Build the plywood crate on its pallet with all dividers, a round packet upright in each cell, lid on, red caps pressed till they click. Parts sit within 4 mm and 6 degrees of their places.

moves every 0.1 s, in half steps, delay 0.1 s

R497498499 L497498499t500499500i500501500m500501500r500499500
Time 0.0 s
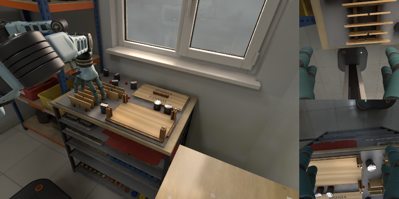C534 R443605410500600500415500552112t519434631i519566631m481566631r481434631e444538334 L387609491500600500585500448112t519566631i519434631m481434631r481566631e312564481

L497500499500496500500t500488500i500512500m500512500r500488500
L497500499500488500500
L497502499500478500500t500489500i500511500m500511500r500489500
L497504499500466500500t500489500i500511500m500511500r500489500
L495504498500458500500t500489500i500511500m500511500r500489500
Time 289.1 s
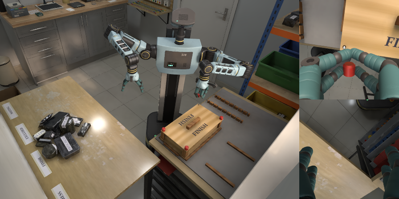C541 R478711520500600500600500495112t519434631i519566631m481566631r481434631e441643585 L591715509504600497438500422000t519508626i519497623m481485630r481515630e660677533

Lt500499500i500503499m500521490r500479490
Lt500505502i500494503m500512495r500488495
Lt500511504i500485506m500503499r500497499
Lt500510504m500502500r500498500
Lt500496499i500504498m500518493r500482493
Lt500480491i500526485m500533481r500467481
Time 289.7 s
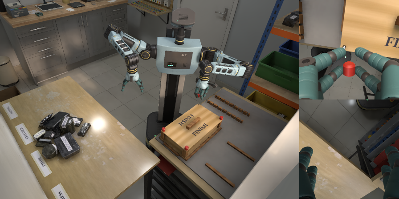C541 R478711520500600500600500495112t519434631i519566631m481566631r481434631e441643585 L591715509504600497438500422016t519517630i519486628m481484631r481517631e660677533

Lt500474485i500535476m500540472r500460472
Lt500482489i500526482
Lt500487492i500518487m500536476r500464476
Lt500493497i500510494m500529484r500471484
Lt500499500i500502499m500521490r500479490
Lt500506502i500493503m500512495r500489495
Lt500511504i500484506m500502499r500498499
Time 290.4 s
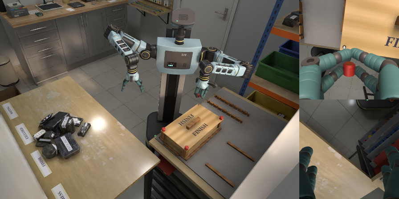C541 R478711520500600500600500495112t519434631i519566631m481566631r481434631e441643585 L591715509504600497438500422000t519508627i519497623m481485630r481515630e660677533

hold
Lt500495498i500505498m500518492r500481492
Lt500480489i500527484m500534480r500466480
Lt500474485i500536475m500540472r500460472
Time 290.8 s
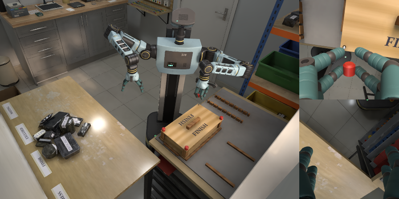C541 R478711520500600500600500495112t519434631i519566631m481566631r481434631e441643585 L591715509504600497438500422008t519513628i519489627m481485630r481516630e660677533

Lt500483489i500526481
Lt500490495i500515491m500533480r500467480
Lt500496499i500506497m500525487r500475487
Lt500503502i500498501m500516493r500484493
Lt500509504i500489505m500507498r500493498
Lt500511505i500485506m500502500r500498500
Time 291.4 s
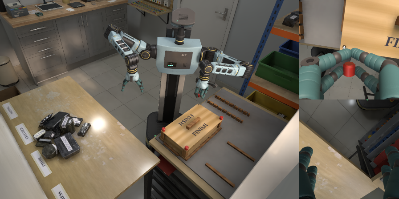C541 R478711520500600500600500495112t519434631i519566631m481566631r481434631e441643585 L591715509504600497438500422000t519509627i519496624m481485630r481516630e660677533

Lt500502501i500496502m500511496r500489496
Lt500486494i500517491m500527486r500473486
Lt500474485i500534476m500540472r500460473
Li500531478m500540472r500460472
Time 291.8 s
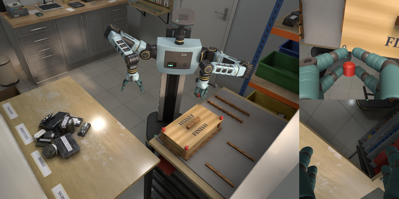C541 R478711520500600500600500495112t519434631i519566631m481566631r481434631e441643585 L591715509504600497438500422000t519507626i519497623m481485630r481515630e660677533

Lt500487492i500519487m500536476r500464477
Lt500494497i500510494m500528484r500472484
Lt500499500i500502500m500520491r500480491
Lt500506503i500493504m500511496r500489496
Lt500511504i500485506m500502499r500498499
Lm500502499r500498499
Lt500499500i500499500m500512496r500488496
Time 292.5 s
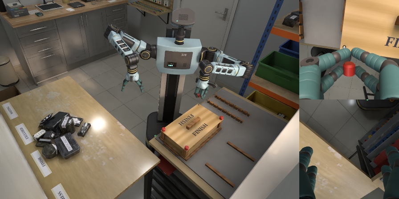C541 R478711520500600500600500495112t519434631i519566631m481566631r481434631e441643585 L591715509504600497438500422004t519512628i519492626m481484631r481516630e660677533

Lt500484493i500521489m500528486r500473486
Lt500474485i500535476m500540473r500460473
Lt500479487m500539472r500460472
Lt500488493i500518488m500535477r500465478
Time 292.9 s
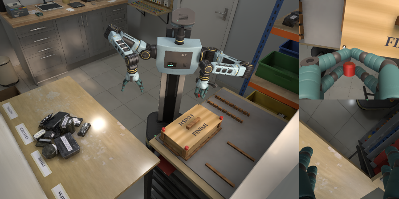C541 R478711520500600500600500495112t519434631i519566631m481566631r481434631e441643585 L591715509504600497438500422000t519507626i519497623m481485630r481515630e660677533

Lt500494497i500510495m500528485r500472485
Lt500500501i500501500m500519491r500481491
Lt500506503i500492504m500510496r500490496
Lt500511504i500485505m500502499r500498499
Lt500508503i500488505m500504499r500496499
Lt500494497i500508496m500519491r500480491
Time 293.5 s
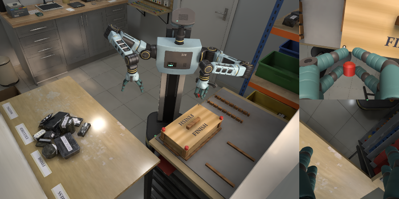C541 R478711520500600500600500495112t519434631i519566631m481566631r481434631e441643585 L591715509504600497438500422010t519515629i519489627m481484630r481517630e660677533

Lt500480489i500527483m500534480r500466480
Lt500475485i500535475m500540471r500460472
Lt500484490i500524483m500539473r500461473
Lt500491496i500514492m500532481r500468481
L504500501t500497499i500506497m500524488r500476488
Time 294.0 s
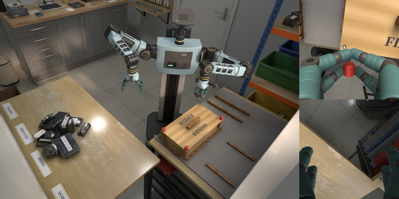C541 R478711520500600500600500495112t519434631i519566631m481566631r481434631e441643585 L591715509504600497438500422000t519507625i519497623m481485630r481515630e660677533

L515502498497498497500t500503502i500497502m500515494r500485494
L532506497494494492500t500509504i500488505m500506498r500494498
L556512491491488486500t500511505i500485506m500502500r500498500e530488527
L577518485488484481500t500503502i500495503m500509497r500491497e536486535
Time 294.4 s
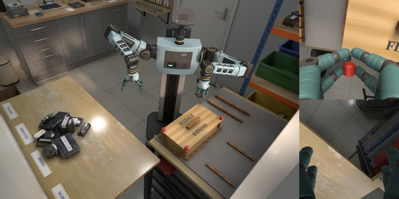C541 R478711520500600500600500495112t519434631i519566631m481566631r481434631e441643585 L596716508508600494440500420010t519515629i519489627m481484631r481516630e663677535

L591520482485482478500t500487494i500516491m500526487r500474487e541490541
L597520481484480475500t500475485i500534477m500539474r500461474e535496539
L597520481484480475500t500477486i500532477m500540472r500460472
L597520481486480474500t500487493i500519488m500536477r500464477
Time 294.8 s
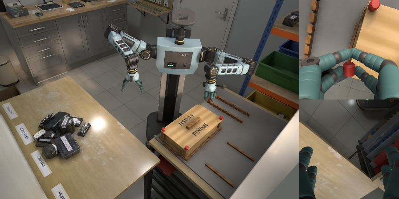C541 R478711520500600500600500495112t519434631i519566631m481566631r481434631e441643585 L611719505521597487449500414000t519507625i519497623m481485630r481515630e669675542

L595522480486480474500t500494497i500510494m500529484r500472484
L597522481487480472500t500499500i500502499m500520490r500480490
L596522479487480472500t500506503i500493503m500511496r500489496
L598522480490480472500t500511504i500485506m500502499r500498499
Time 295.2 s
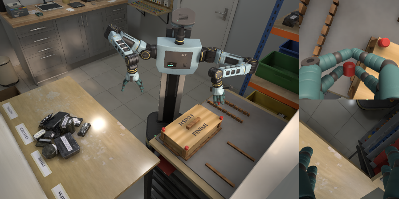C541 R478711520500600500600500495112t519434631i519566631m481566631r481434631e441643585 L626722501535592484458500409000t519508626i519496623m481485630r481515630e673677547

L598522480490480472500
L596522479490480472500t500496498i500504498m500517493r500483493
L595522480491480471500t500481491i500525486m500532482r500468483
L596522479491480471500t500474485i500536475m500540472r500460472
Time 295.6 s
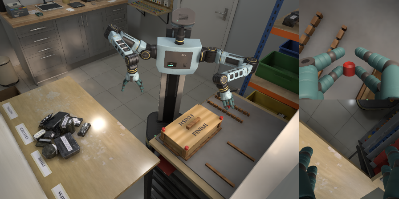C541 R478711520500600500600500495112t519434631i519566631m481566631r481434631e441643585 L642726497550585484469500405009t519514628i519489627m481484630r481516630e676679551

L596524479491482471500t500481489i500527481m500540472
L596524479491482471500t500489494i500516490m500534479r500467479
L596524479494482471500t500495498i500508496m500526486r500475487
L596522479494480471500t500501501i500499501m500517492r500483493
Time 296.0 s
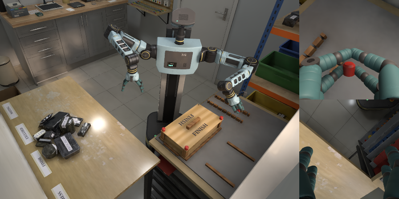C541 R478711520500600500600500495112t519434631i519566631m481566631r481434631e441643585 L661730493567574487481500402000t519507626i519497623m481485630r481515630e677681554

L596522479495480469500t500507503i500490504m500508497r500493497
L596522479495480469500t500511504i500485505m500502499r500499499e495506490
L596522479497482470500t500509503r500498499e491506484
L598524477497482470500t500495498i500507497m500517493r500482493e487508478
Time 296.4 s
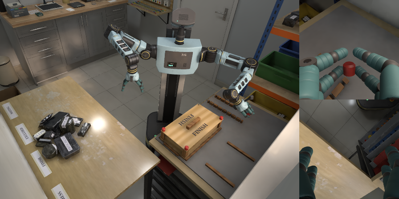C541 R478711520500600500600500495112t519434631i519566631m481566631r481434631e441643585 L675734490578563494492500400012t519515629i519488627m481484630r481517630e677682554

L596524476500482470500t500480490i500527485m500533482r500467482
L596524476500480470500t500473485i500536475m500540472r500460472
L595522477500480470500t500481489i500526481m500540472
L594522479500482470500t500489494i500516490m500534479r500467479
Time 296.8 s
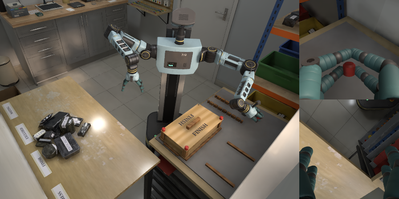C541 R478711520500600500600500495112t519434631i519566631m481566631r481434631e441643585 L692737486587549503504501400000t519507625i519498623m481485630r481515630e675684550

L584524481501484474500t500495498i500508496m500526486r500474487
L568528483500488479500t500501501i500499501m500517493r500483493
L545532489501492487500t500507503i500491504m500508497r500493497
L522536496t500511504i500485506m500502500r500498500
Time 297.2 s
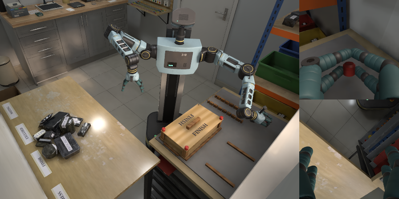C541 R478711520500600500600500495112t519434631i519566631m481566631r481434631e441643585 L706742483592536512513500401000t519509627i519496624m481485630r481516630e670688544

L507538498500500497500t500509503i500487505m500502499
L500538500t500495498i500506497m500517493r500482493
L499536501t500480490i500527484m500533481r500467481
L499532501t500473485i500536475m500540472r500459471
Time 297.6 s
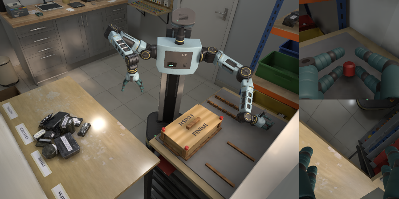C541 R478711520500600500600500495112t519434631i519566631m481566631r481434631e441643586 L707748482593534513514500401008t519513628i519489627m481484630r481516631e667691541

L499520501t500481489i500526481
Lt500489494i500516490m500534479r500467479
L499502501t500495498i500508496m500526486r500474486
Lt500501501i500499501m500517492r500483492
